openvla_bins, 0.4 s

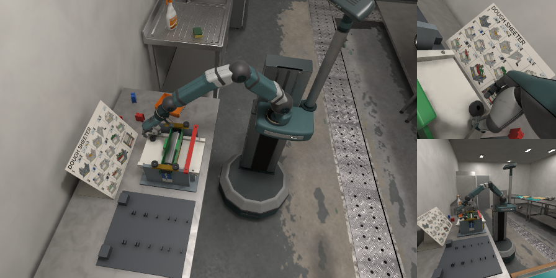R -297 -19 1450, -2 58 81, -98 13 -12, 30, tips 15 16 124, 15 78 126, 6 43 74. Base. Camera 1305, 2 -59 -80

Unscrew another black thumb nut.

175 96 98 128 128 128 78 128 128 128 128 128 128 128 128 128 128 128 128
